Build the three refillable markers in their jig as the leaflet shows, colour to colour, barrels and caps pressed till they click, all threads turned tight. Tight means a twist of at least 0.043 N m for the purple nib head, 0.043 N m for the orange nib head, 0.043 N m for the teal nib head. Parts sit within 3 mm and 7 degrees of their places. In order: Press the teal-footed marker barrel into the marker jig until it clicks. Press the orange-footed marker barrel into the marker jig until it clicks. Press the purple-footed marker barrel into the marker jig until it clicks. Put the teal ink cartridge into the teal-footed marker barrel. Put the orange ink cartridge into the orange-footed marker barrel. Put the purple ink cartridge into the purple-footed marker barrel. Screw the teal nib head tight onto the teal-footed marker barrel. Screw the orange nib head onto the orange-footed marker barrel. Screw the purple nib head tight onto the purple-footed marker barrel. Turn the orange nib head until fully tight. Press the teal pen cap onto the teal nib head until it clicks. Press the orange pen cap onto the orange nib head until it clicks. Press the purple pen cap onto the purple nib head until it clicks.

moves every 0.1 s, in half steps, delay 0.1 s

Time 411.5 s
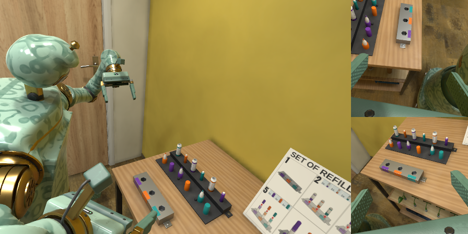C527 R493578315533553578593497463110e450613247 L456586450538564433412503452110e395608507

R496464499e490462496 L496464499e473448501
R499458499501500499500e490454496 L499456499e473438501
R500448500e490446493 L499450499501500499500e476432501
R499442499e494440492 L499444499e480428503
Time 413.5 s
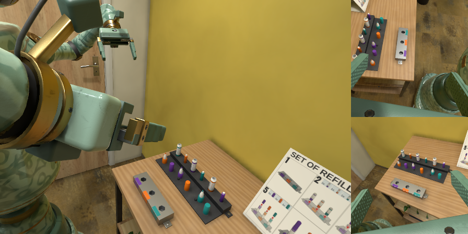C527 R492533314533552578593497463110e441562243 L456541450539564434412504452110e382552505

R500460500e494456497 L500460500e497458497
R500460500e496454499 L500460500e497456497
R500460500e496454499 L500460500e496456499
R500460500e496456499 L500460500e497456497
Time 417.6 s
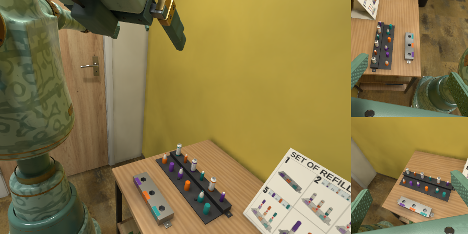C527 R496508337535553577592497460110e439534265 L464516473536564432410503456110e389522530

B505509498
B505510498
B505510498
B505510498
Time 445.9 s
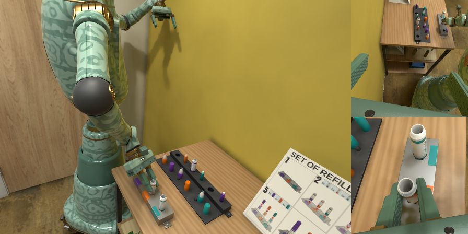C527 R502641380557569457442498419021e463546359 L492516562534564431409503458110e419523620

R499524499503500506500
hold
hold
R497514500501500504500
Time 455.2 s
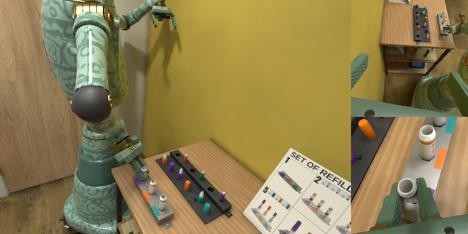C527 R492641396563570468457497410021e460552362 L493516562534564431409503458110e419522620

hold
hold
hold
R499496501500500500521
hold
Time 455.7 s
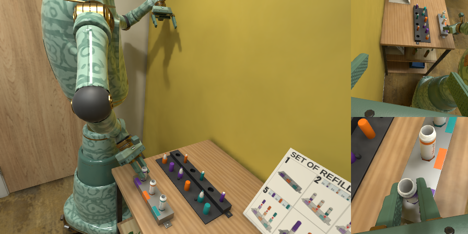C527 R493641396563570467457497410026e460552362 L493516562534564431409503458110e419522620

R497496500
hold
R500486500500500500492
R500462500
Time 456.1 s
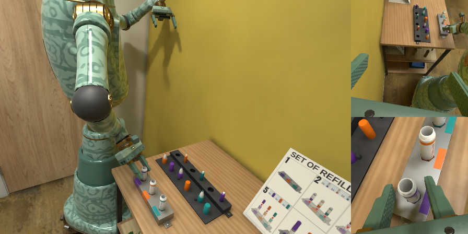C527 R492639396563570467457497410034e460551361 L493516562534564431409503458110e419522620

R514442503
R544434507501498499500
R574442511
R592458515
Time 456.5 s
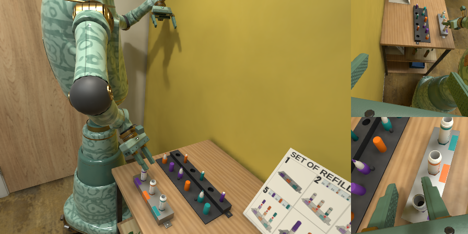C527 R500627397563570468457498410034e463544358 L493516562534564431409503458110e419522620

R602474517
R606484518
R606492518
R606494518503500500500e541510524
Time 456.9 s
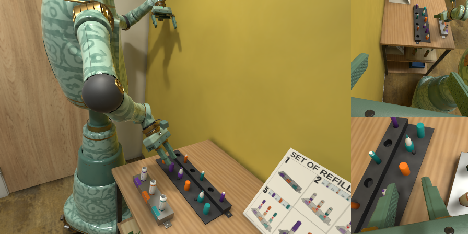C527 R523624400563570467457497410034e470545361 L493516562534564431409503458110e419522620

R603498518
R603502518
R595506515
R576506511
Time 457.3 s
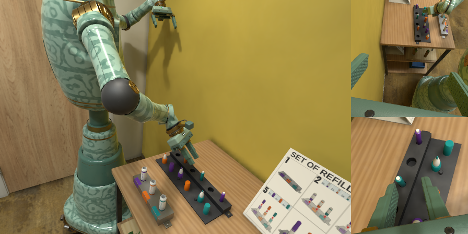C527 R542624403563571468457498410034e476547366 L493516562534564431409503458110e419523620

R550504507
R521502504
hold
hold
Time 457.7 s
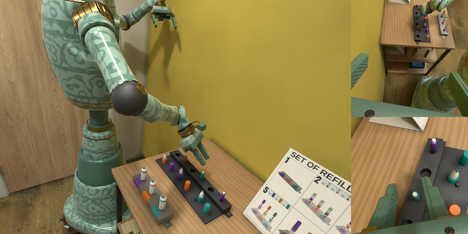C527 R551625405563571468457498410034e481550371 L493516562534564431409503458110e419523620

hold
hold
R503522494
R508546492500500497500
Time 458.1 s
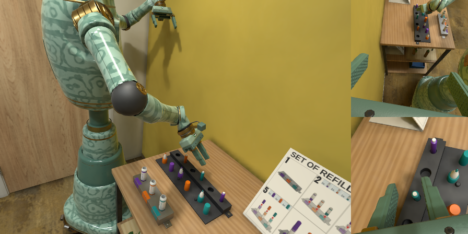C527 R551626405563571468457498410034e481550371 L493516562534564431409503458110e419523620

R507556493
R501552499
R497542500
R497530500
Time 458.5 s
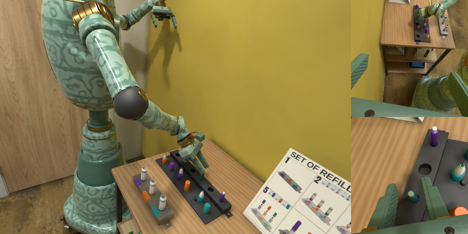C527 R552637404564570468457498410034e481556376 L493516562534564431409503458110e419523620

R500514500
R500504500
hold
R500498500500500500476
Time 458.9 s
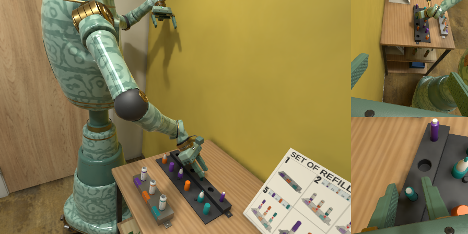C527 R552639404564570468457498410034e481557377 L493516562534564431409503458110e419523620

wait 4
R499500499500500500497
hold
hold
hold
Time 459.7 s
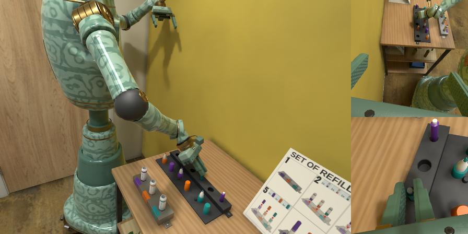C527 R552639404564570468457498410013e481557377 L493516562534564431409503458110e419523620

R500476500
R496452496500502500500
R477440477500508500500
R455444455499516501500
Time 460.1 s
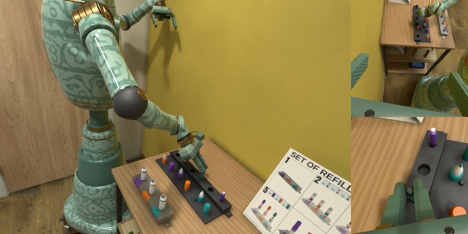C527 R550631402563570467455498411013e480552372 L493516562534564431409503458110e419523620

R442450439499520501500
R435458432499522501500e472448452
R432462429500522500500
R431466428500522500500
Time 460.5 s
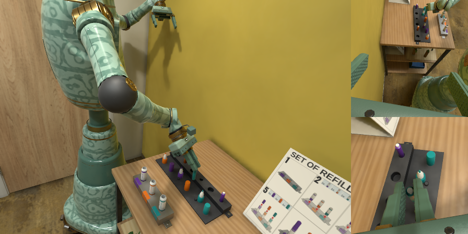C527 R537622389557570458442498418013e474542362 L493516562534564431409503458110e419522620

R426472427499522501500
R426474427499522501500
R426480427499524501500
R429488427499524501500
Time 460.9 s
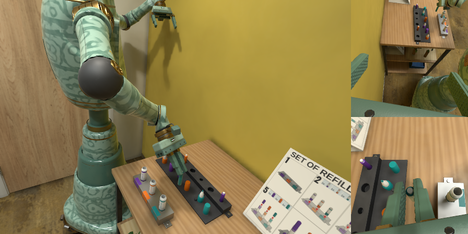C527 R524617376551570450432497427013e468533356 L493516562534564431409503458110e419522620

R438496438499520501500
R453500453499514501500
R475502475
R490500490
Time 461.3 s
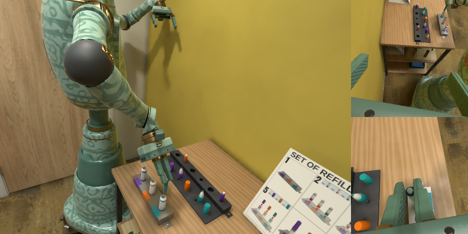C527 R512616364544570444423497436013e464524352 L493516562534564431409503458110e419522620

R499500499
hold
hold
R501504499
R501510499499500499500
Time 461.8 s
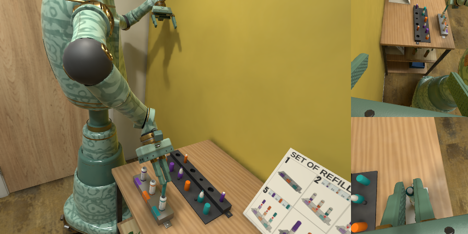C527 R512616363544570444423496436013e464524352 L493516562534564431409503458110e419522620

R500516500
R500522500
R500530500
R500536500
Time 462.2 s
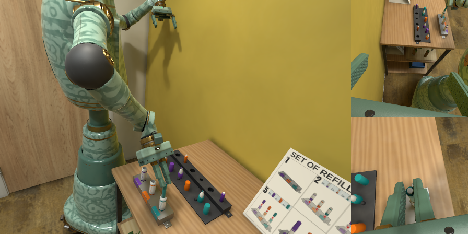C527 R512620363544569443423496436013e465528353 L493516562534564431409503458110e419522620

R500540500
R499540501
R499532501500502500500
R497522500
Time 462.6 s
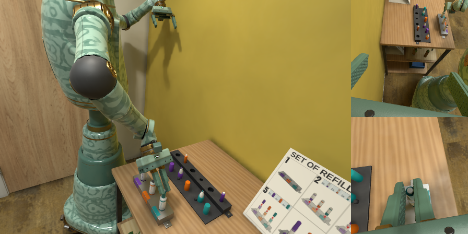C527 R512628363544569443423496436013e465535355 L493516562534564431409503458110e419522620

R500514500
R500508500
R500504500
hold
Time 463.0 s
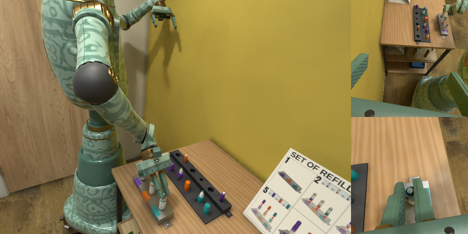C527 R512631363544569443423496437013e465536356 L493516562534564431409503458110e419522620

hold
R500500500501500501522
hold
hold
R500500500
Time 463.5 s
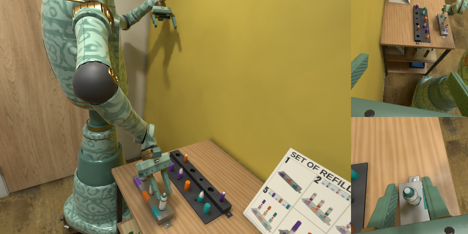C527 R512631363543570443423496437035e465536356 L493516562534564431409503458110e419522620

R499486501500498500500
R501460504
R510454527499490499500
R523470568500478500500
